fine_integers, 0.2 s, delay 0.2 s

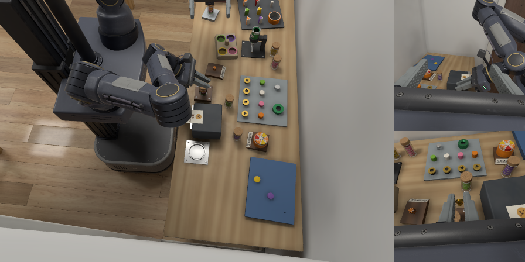R 434 -80 121, 80 -5 -60, -6 -100 0, 14. L 437 76 308, 6 -100 -7, -100 -6 -2, 110. Base. Camera 447 -652 1033, -4 38 -92, 100 6 -2
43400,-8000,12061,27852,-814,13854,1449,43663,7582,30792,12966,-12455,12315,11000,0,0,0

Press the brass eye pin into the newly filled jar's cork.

42071,-5885,10722,27848,-836,13845,771,43661,7580,30821,12958,-12467,12320,11000,-1,1,0
